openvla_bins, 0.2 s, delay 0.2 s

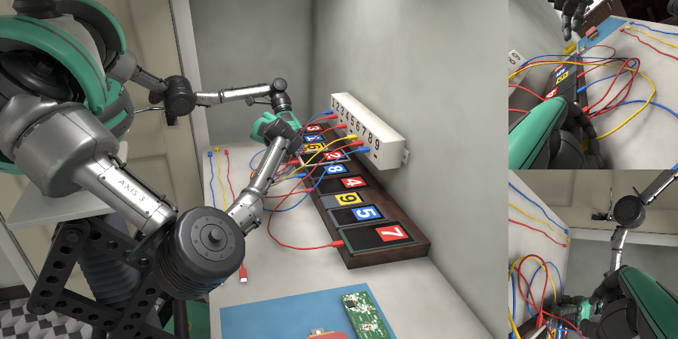R 60 -75 895, 46 10 88, -79 -41 46, 11, tips 15 28 125, 15 65 125, 6 44 74, -10 40 66, -22 39 59. L 102 -49 1088, 7 93 37, -24 -34 91, 0, tips 18 -38 106, 19 -52 109, 7 -45 64, -10 -43 58, -22 -41 52. Base. Camera 1418, -6 -85 -52

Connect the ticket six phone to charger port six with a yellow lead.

128 128 128 128 128 128 31 128 128 128 128 128 128 128 128 128 128 128 128 128 128 128 128 128 128 128 128 128 20 128 130 129 127 125 128 128 128 132 128 127 127 128 128 130 128 128 128
